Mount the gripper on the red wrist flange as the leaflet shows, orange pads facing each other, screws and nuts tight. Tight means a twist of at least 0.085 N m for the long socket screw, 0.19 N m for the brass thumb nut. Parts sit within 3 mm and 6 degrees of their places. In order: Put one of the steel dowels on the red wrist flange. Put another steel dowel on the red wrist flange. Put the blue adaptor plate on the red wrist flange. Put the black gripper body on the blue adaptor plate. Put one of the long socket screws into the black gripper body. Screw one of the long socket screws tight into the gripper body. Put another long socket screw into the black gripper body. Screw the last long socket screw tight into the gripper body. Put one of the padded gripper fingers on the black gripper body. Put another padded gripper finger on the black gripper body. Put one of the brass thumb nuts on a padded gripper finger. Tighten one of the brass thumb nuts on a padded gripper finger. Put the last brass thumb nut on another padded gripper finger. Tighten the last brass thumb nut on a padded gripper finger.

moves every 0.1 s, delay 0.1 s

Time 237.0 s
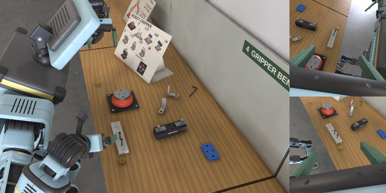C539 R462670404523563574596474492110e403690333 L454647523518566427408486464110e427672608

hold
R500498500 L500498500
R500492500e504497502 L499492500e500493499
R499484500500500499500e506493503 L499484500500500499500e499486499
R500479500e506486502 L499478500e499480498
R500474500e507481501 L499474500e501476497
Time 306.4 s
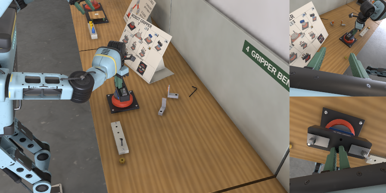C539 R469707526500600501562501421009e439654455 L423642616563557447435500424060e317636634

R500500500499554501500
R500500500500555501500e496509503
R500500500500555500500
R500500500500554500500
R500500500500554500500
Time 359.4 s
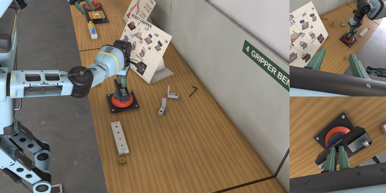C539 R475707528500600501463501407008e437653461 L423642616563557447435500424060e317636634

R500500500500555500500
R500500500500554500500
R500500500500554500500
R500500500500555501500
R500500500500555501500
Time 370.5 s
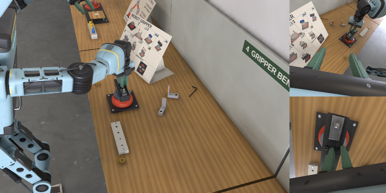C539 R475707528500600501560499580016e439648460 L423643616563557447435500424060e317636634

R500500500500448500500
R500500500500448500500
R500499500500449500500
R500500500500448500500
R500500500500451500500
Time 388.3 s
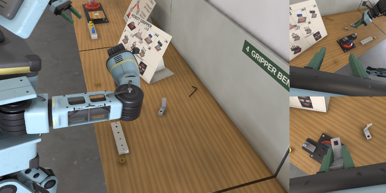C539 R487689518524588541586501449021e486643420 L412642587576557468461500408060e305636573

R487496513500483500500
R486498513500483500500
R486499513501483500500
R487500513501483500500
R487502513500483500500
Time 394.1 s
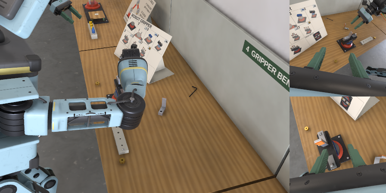C539 R487688522497580561600500506050e487648415 L412642587576557468460500408060e305636573

R539526476511515500500
R539527476510515499500
R538528476510515499500
R537527477510515498500
R536525477509514497500
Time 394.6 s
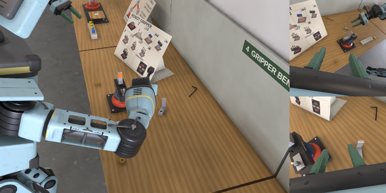C539 R508702509517566573597500477050e488659395 L412642587576557468461500408060e305636573

R531521480508512497500
R525515484506509498500
R515509490504506499500
R506503496
hold
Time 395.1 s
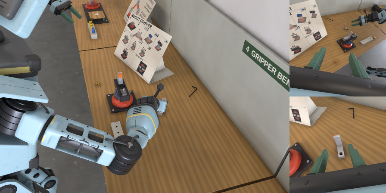C539 R521711500532557576592501461050e483668385 L412642587576557468461500408060e305636573

hold
hold
R503511507
R506523514
R507530518e497508525
R507530519
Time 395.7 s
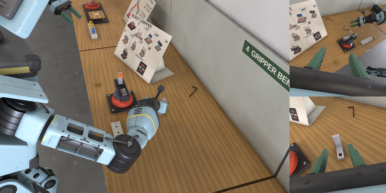C539 R523716503532557576592501461050e482670390 L412642587576557468461500408060e305636573

R506525515
R504519510
R504515509
R503514508
R502508505
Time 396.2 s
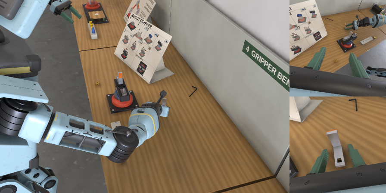C539 R526729511532557576592500461050e480673403 L412642587576557468461501408060e305636573

hold
hold
R500500499
hold
hold
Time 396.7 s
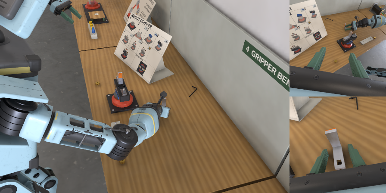C539 R526731512532557576592500461050e480674404 L412642587576557468461500408060e305636573

R500500500500500500460
R500500500500500500460
R500500500500500500460
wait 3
R500500500500500500460
hold
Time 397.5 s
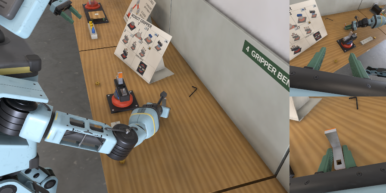C539 R526731512532557576592500461021e480674404 L412642587576557468461500408060e305636573

hold
hold
R498495500500498500500
R496485501500496500500
R489473502500494500500
R476465503500489500500e514476487
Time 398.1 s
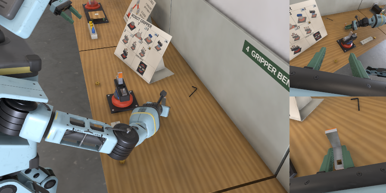C539 R526728512530557577593500463021e481672403 L412642587576557468460500408060e305636573

R467461503500485500500e515471486
R462461504500484500500e513472488
R459463504500484500500
R458464504500484500500
R456463505500484500500
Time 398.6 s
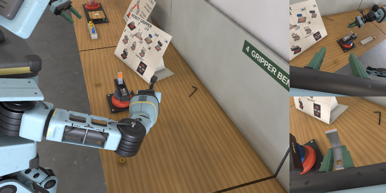C539 R508708514511557582599500488021e488659396 L412643587576557468460500408060e305636573

R454466505500483500500
R453471504500484500500
R454478504500485501500
R461488503500487501500
R472502502500490500500
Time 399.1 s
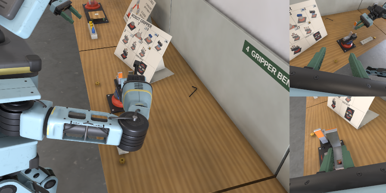C539 R484691516486557581599500517021e490651396 L412642587576557468460500408060e305636573

R483508501500494500500
R493505501
hold
hold
hold
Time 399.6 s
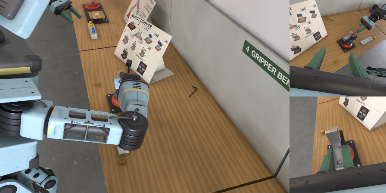C539 R475693517478557579596500526021e489653397 L412642587576557468460500408060e305636573

R498504507500499500500
R496509513499499499500e498500515
R497510509
R499508503
R500510499
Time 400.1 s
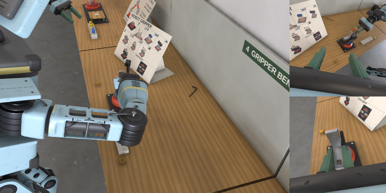C539 R474696521478558579596499527021e489653402 L412642587576557468461500408060e305636573

R500509500
R500506500
R500504500
R501503500
R500503500
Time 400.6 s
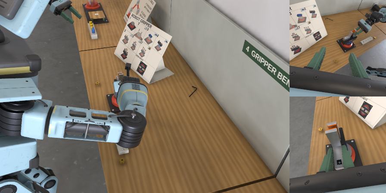C539 R474700521478558579596499527021e488656402 L412642587576557468460500408060e305636573

R500502500
hold
hold
hold
R500502500
R500505500
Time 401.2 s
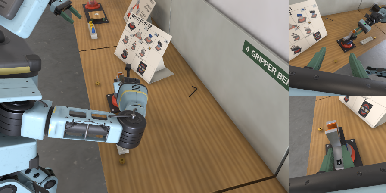C539 R474701521478558579596499527021e488656402 L412642587576557468461500408060e305636573

R500506500
R500506500
hold
hold
hold
R500502500499500500515
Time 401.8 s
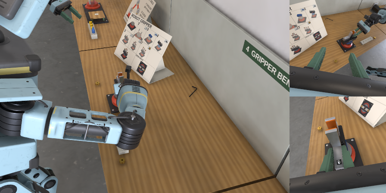C539 R474703521478557579596499527021e487658402 L412642587576557468461500408060e305636573

hold
R500502500
hold
R501496497
R502489492
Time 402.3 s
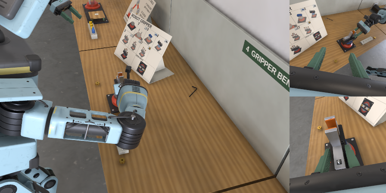C539 R474703521478558579596499527036e488657402 L412642587576557468460500408060e305636573

R504481486
R505475482
R505474482
R504479485
R503487490
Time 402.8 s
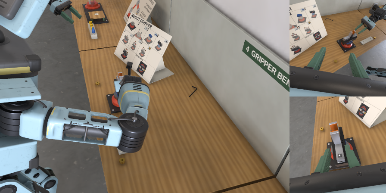C539 R476693513479558579596499527036e490652394 L412642587576557468460500408060e305636573

R502494496
hold
hold
R505494489500500500524 L503511494500498500490
R511488477 L506523487500497500500
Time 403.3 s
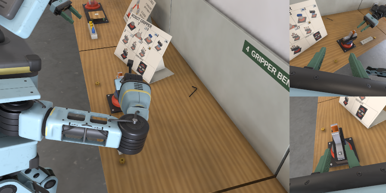C539 R477689511478558579596499527036e490650391 L412642587576557468461500408060e305636573

R517482466e500489466 L508533481500495500500
R519479459e497487460 L510541479500494500500
R521477457e494488458 L509547480500494500500
R522476458e492489460 L508548483500493500500
R522477457 L508551485500493500500
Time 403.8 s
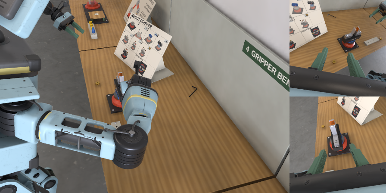C539 R486679492479558579596499527060e489645373 L417662578578557475469501405050e300633570

R521476456 L507550486500494500500
R521477456 L505550489500494500500
R522477456 L504551491500493500500
R522477457 L504552493500493500500
R522477457 L503552494500493500500
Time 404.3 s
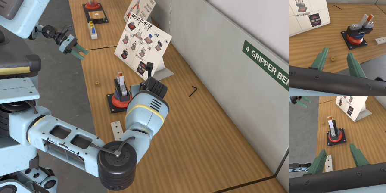C539 R499665465479558579596499527060e481639350 L421693571581557486483501401050e302644571

R521477457 L502549497500494500500
R521476457 L501545499500494500500
R522476456 L501537500501495500500
R522477457 L500526500501497500500
R521478459 L500514501
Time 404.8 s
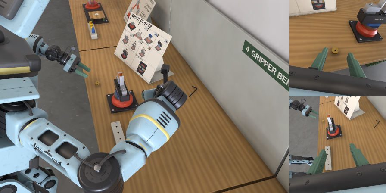C539 R510653443479558579596499527060e475635341 L422716569582557494493501400050e305655569

R519480462
R515484469
R510489479
R506494490
hold
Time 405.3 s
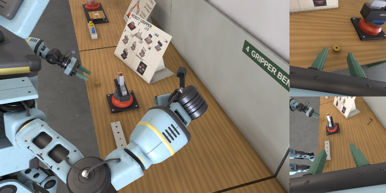C539 R519643424479558579596499527060e472632337 L422719570582557496494501400050e306658568

hold
hold
L507506500
L515513499500499500500
L518517499
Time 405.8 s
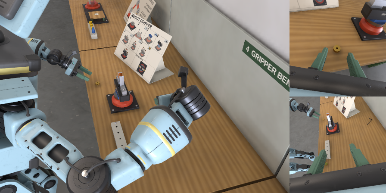C539 R519643424479558579596499527060e472632337 L424721570582557496494501400050e306659568

R500500500 L517516500
L515513500e515513499
L512511500
L511510499
L509509499
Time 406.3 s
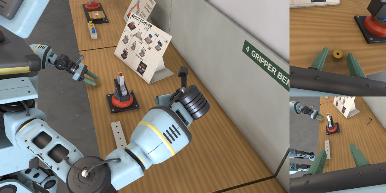C539 R519643424479558579596499527060e472632337 L433730569582557496495501400050e316671566

L505505500
L502501500
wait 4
L500500500500500500460
L500500500500500500460
L500500500500500500460
hold
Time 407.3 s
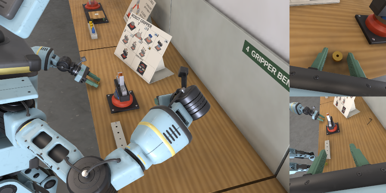C539 R519643424479558579596499527060e472632337 L434731569582557496495501400050e317672566

hold
L500500500500500500460
hold
hold
L501495500
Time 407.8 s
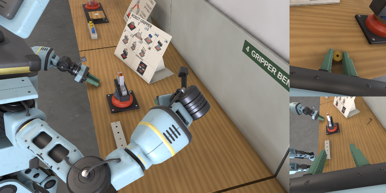C539 R519643424479558579596499527060e472632337 L434731569582557496495501400024e317672566

L502485499
L507475495
L515467488
L522463483
L525462482
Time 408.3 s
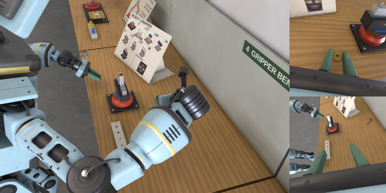C539 R519643424479558579596499527060e472632337 L439719566582557496495501400024e317672566

L527462480499500500500e524506503
Re499497499 L528464480e529505503
L529466478
L531466478
L532472477
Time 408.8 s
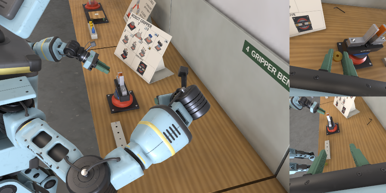C539 R519642424479558579596499527060e471631337 L454699554582557496495500400024e331676567

L532479477
L527490480
L518503486
L509509492
L503505497
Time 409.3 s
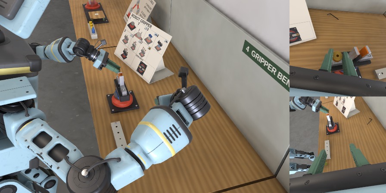C539 R519643424479558579596499527060e471631337 L468693544582558496495500400024e350681563

hold
hold
hold
L500503501
L500505501
L500506500
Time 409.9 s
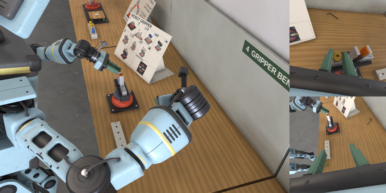C539 R519643424479558579596499527060e471631337 L469695544582557496495500400024e351682562

L500505500
L500505500
L500505500
L500505500
L500505500
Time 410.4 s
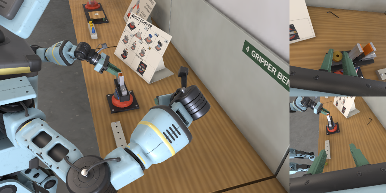C539 R519643424479558579596499527060e471631337 L469698544582557496495500400024e350683561

L500503500
hold
hold
L500502500501500501510
L500502500501500501508
R500500500 L500502500500500500500
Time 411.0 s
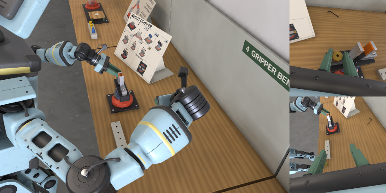C539 R519643424479558579596499527060e471631337 L469699544581558496495501400033e350683561

hold
L500500500500500502500
L500499500501500507500
L500500500501500511500
L500500500501500515500
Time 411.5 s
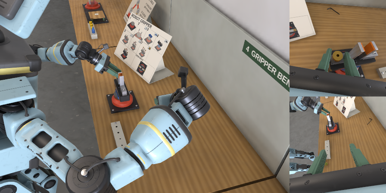C539 R519643424479558579596499527060e471631337 L469698544578563497495501400032e352682562

L499500500501500518500
L499499500501500518500
L499501500501500518500
L498501500501500519500
L498501500501500519500
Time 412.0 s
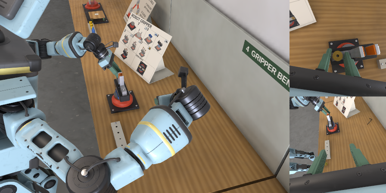C539 R519643424479558579596499527060e471631337 L468699544553585497495500400032e365675563

L499501500501500518500
L499502500501500518500
L499502500502500519500
L499502500502500518500
L498502500501500517500
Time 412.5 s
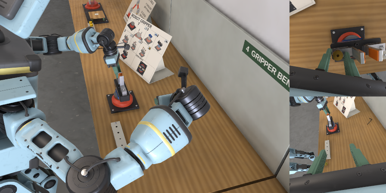C539 R519643424479558579596499527060e471631337 L467699543520598499495500400032e381666559

L498502500501500514500
L499501500501500511500
L500500500500491507500e510492495
L500500500500474503500e504492500
L500500501500462500500
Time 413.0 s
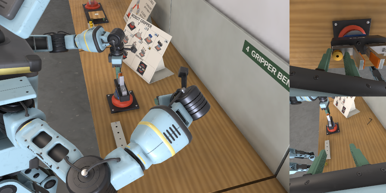C539 R519643424479558579596499527060e471631337 L467700543499600500513500401032e392659554

L500500501500459500500
L500501500500458500500e500500500
L500501500500459500500
L500500500500469500500
L500501499500485500500
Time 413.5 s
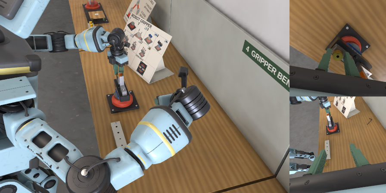C539 R519643424479558579596499527060e471631337 L467700544500600500573500432032e392660554

hold
L500500500
L500500500500500500468
hold
hold
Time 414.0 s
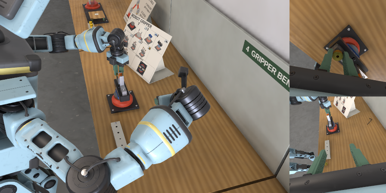C539 R519643424479558579596499527060e471631337 L467700543500600500579500438024e392660554

hold
L500500500500513500500
L500500500500534500500
L500500500500549500500
L500500500500553500500
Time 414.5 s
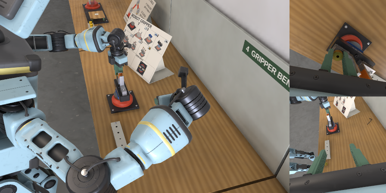C539 R519643424479558579596499527060e471631337 L467700543500600500553500415024e392659555

L500500500500554500500
L499500500500553500500
L499500500500554500500
L499500500500554500500
L499500500500553500500
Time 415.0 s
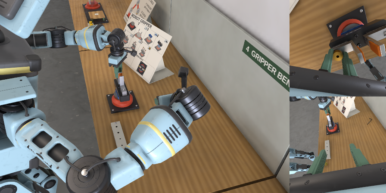C539 R519643424479558579596499527060e471631337 L467700543499600500455500411024e392654557

L499500500500554500500
L499501500500555500500
L499501500500554500500
L500501500500554500500
L499501500500554500500
